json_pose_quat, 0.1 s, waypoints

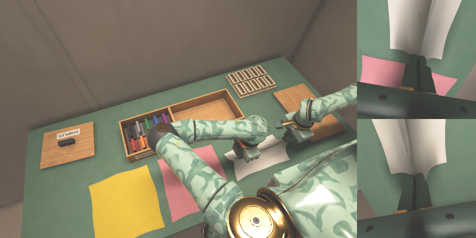R 291 -158 94, 1 -1 -100, 100 -1 1, 2. L 296 57 95, 0 0 -100, -100 2 0, 2. Base. Camera 72 373 870, 52 -16 -84, -35 -93 -4
{"right": {"position": [0.291, -0.158, 0.094], "rotation": [0.006, 0.711, 0.704, 0.002], "gripper": 0.002}, "left": {"position": [0.296, 0.057, 0.095], "rotation": [0.000, 0.701, -0.713, -0.001], "gripper": 0.002}, "base": [0.000, 0.000, 0.000]}

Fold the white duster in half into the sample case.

{"right": {"position": [0.292, -0.158, 0.135], "rotation": [0.004, 0.712, 0.703, -0.001], "gripper": 0.000}, "left": {"position": [0.296, 0.057, 0.135], "rotation": [0.002, 0.701, -0.714, -0.003], "gripper": 0.000}, "base": [0.000, -0.001, 0.000]}
